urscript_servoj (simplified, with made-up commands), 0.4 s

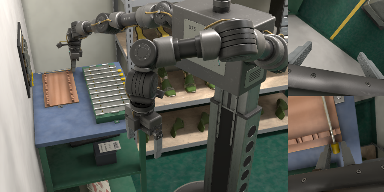R joints 29 73 -97 15 -23 52 -82, 200 -903 29, 15 -7 -99, -44 -90 0, 25. L joints 121 14 -123 79 -72 35 151, 600 185 356, 0 0 -100, 0 100 0, 110. Torso joints 823. Base. Camera 1184 882 1105, -54 -64 -54, -75 66 -2
right: servoj([0.5109, 1.2747, -1.6886, 0.2645, -0.4032, 0.9036, -1.4225])
right: rq_move(197)
left: servoj([2.1189, 0.2433, -2.1524, 1.3761, -1.2520, 0.6028, 2.6437])
left: rq_move(0)
set_torso([0.823])
set_base([0.000, 0.000, 0.0000])

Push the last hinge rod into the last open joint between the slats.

right: servoj([0.5237, 1.2952, -1.6659, 0.2981, -0.4440, 0.8785, -1.4605])
right: rq_move(238)
left: servoj([2.1188, 0.2440, -2.1521, 1.3772, -1.2517, 0.6021, 2.6442])
set_base([0.000, 0.000, 0.0002])
